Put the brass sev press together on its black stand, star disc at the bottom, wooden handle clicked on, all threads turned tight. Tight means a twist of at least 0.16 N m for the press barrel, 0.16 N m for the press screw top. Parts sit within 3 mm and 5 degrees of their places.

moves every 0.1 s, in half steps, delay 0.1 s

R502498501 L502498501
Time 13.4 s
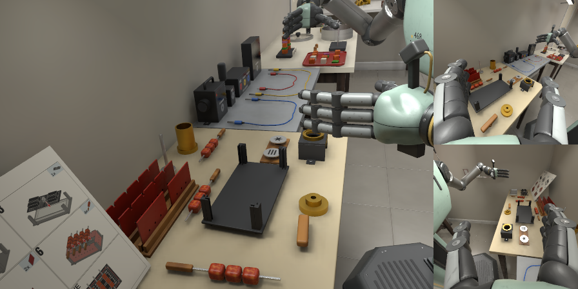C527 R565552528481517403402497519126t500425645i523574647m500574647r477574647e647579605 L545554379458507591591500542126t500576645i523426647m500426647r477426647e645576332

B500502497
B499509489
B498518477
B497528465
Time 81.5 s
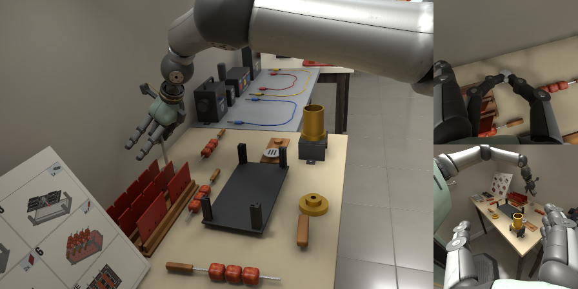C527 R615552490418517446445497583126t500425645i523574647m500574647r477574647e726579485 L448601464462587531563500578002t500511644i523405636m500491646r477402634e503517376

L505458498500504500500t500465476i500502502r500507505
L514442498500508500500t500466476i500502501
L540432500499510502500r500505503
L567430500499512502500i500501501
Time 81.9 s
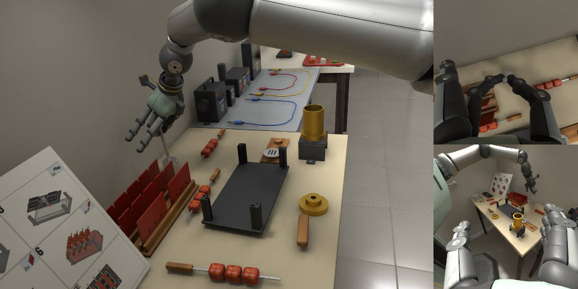C527 R615552490418517446445497583126t500425645i523574647m500574647r477574647e726579485 L449593464463587532565500576001t500510643i523410640m500491646r477410639e503513374

L595442503498514499500i500504502r500504502
L610456504498514499500r500504502
L616466505498512499500
L619468504498512499500i500504502m500551452r500504502
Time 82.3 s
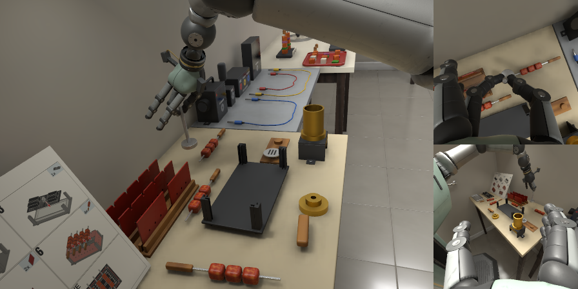C527 R615552490418517446445497583126t500425645i523574647m500574647r477574647e726579485 L468581465465587535572502569001t500510643i523414642m500491646r477415642e505504369

L619466504500514500500i500504502r500504502e518466505
L619466504499514502500
L619466504499514502500i500504502r500503501
L619466504498512499500
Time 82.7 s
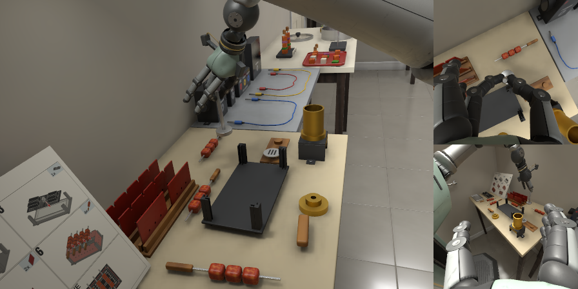C527 R615552490418517446445497583126t500425645i523574647m500574647r477574647e726579485 L493575467468587537579503562001t500510643i523418643m500491646r477419644e509497368

L616466505498512499500i500503501r500503501
L616466505500514500500
L614468504500514500500e534464531
L617468503500512500500e540460536
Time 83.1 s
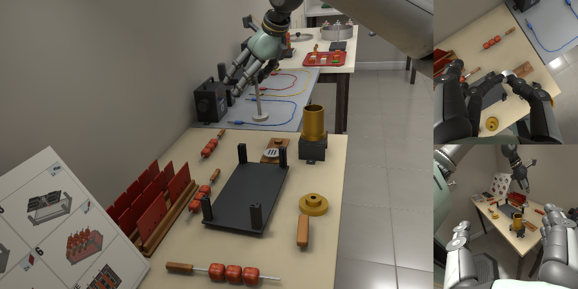C527 R615552490418517446445497583126t500425645i523574647m500574647r477574647e726579485 L519568469471587540584504554001t500510643i523422645m500491646r477422645e514490373

L613468503500512500500e542464537
L599474503500512500500
L582484501500510500500
L563494500500508500500
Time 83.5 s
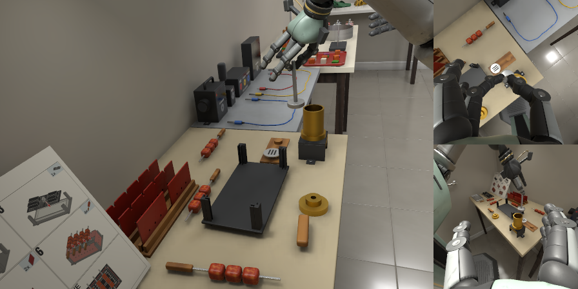C527 R615552490418517446445497583126t500425645i523574647m500574647r477574647e726579485 L543562470474587542589505546001t500510643i523422645m500491646r477422645e523482380

L538504499500506500500
L521510497500504500500
L508508497
hold
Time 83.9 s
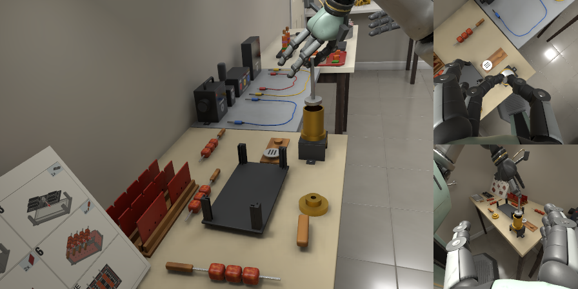C527 R615552490418517446445497583126t500425645i523574647m500574647r477574647e726579485 L553563471475587543591505542001t500510643i523422645m500491646r477422645e526481384

hold
L500496496
hold
hold
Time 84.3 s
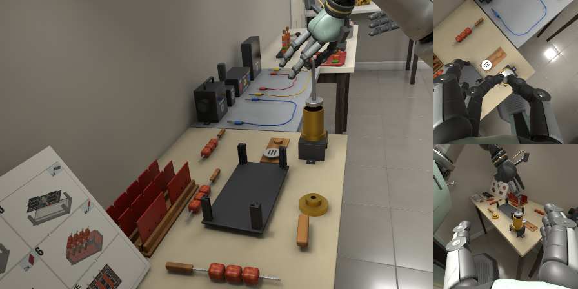C527 R615552490418517446445497583126t500425645i523574647m500574647r477574647e726579485 L553563471475587543591505542001t500510643i523422645m500491646r477422645e526481385

hold
L497498496
L497500496t500466477i500501500m500551451
L497504496
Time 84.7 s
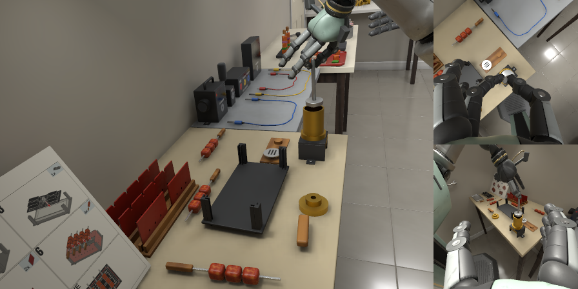C527 R615552490418517446445497583126t500425645i523574647m500574647r477574647e726579485 L553563471475587543591505542001t500510643i523422645m500491646r477422645e526481385

L498506495
L498508495
L500512496
L499514497
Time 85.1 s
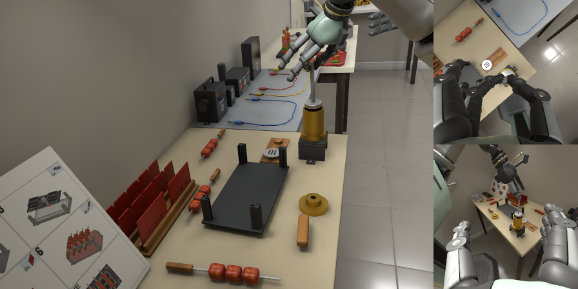C527 R615552490418517446445497583126t500425645i523574647m500574647r477574647e726579485 L552565470475587543591505542001t500510643i523423645m500491646r477422645e526482385

L499514497
L499508497
hold
hold
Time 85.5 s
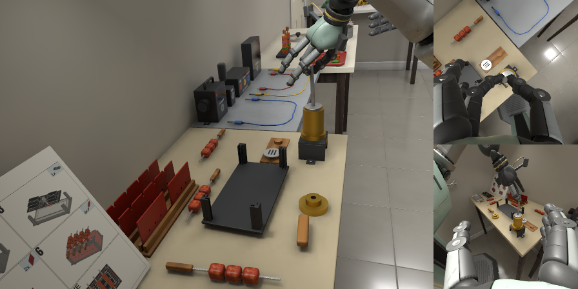C527 R615552490418517446445497583126t500425645i523574647m500574647r477574647e726579485 L552567471475587543591505542001t500510643i523423645m500491646r477422645e525483386

L501510498
L502518496
L504534497
L504548497
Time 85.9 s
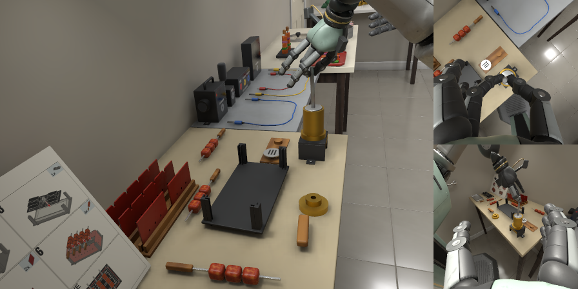C527 R615552490418517446445497583126t500425645i523574647m500574647r477574647e726579485 L552569471475586544591505542001t500510643i523423645m500491646r477422645e525484387

L506558496e497522528
L505558498e497524528
L504552497e496524525
L504542497e496522521
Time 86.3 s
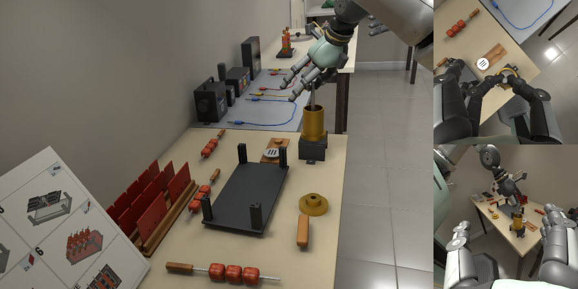C527 R615552490418517446445497583126t500425645i523574647m500574647r477574647e726579485 L553579471475587543591505542001t500510643i523423645m500491646r477422645e524488391

L504532497e496518516
L502524496e496514512
L502516496t500467478e496508507
hold
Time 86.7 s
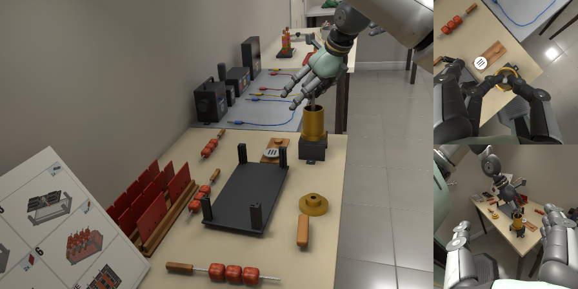C527 R615552490418517446445497583126t500425645i523574647m500574647r477574647e726579485 L553584471475586543591505542001t500510643i523423645m500491646r477422645e524490394

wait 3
L502508496
L502510496
hold
L499510497
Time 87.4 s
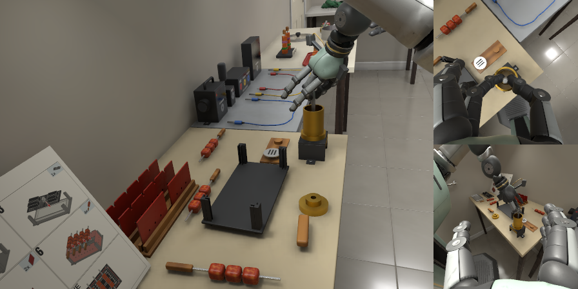C527 R615552490418517446445497583126t500425645i523574647m500574647r477574647e726579485 L554585471475586544591505542001t500510643i523423645m500491646r477422645e524491395

hold
hold
Lt500468477m500544458
Lt500505503i500475484m500496503r500475484
